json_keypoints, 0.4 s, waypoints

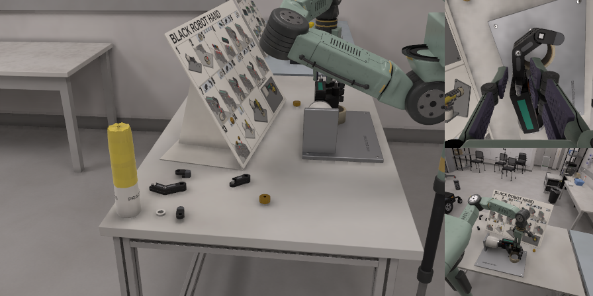R 451 -347 157, 0 -1 -100, -96 26 0, 30. Base. Camera 512 1155 609, 15 -89 -43, -99 -16 -2
{"arm": {"points": [450.6, -346.5, 276.6, 474.9, -353.7, 156.6, 426.6, -340.6, 156.5]}, "base": [0.0, 0.0, 0.000]}

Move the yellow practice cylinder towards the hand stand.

{"arm": {"points": [456.5, -326.0, 345.2, 505.4, -334.8, 227.0, 416.5, -321.0, 223.5]}, "base": [-0.1, -0.1, 0.000]}
